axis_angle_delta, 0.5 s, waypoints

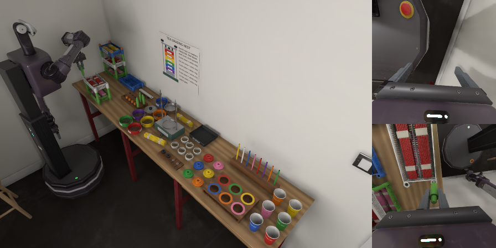R 421 86 1033, 1 0 -100, -97 24 -1, 19. L 74 293 393, 0 0 -100, 0 100 0, 110. Base. Camera -591 -1790 2101, 60 45 -66, 60 -80 0

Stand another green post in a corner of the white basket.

right position: 0.0 0.2 -2.0; gripper: 0.0
left position: 0.0 0.0 0.0; rotation: 0.99 0.03 0.12 0.1
base: 0.0 0.0 -0.1
